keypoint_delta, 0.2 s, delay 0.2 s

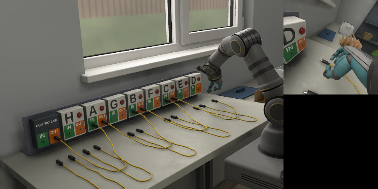R 336 421 1574, -25 90 35, 81 0 59, 11, tips 14 23 90, 14 56 92, 5 37 62. Base. Camera 487, -2 25 97, 100 6 0

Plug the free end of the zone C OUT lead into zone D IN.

R542539514495497501502497506t500499500i500500500m500500499 B500500500
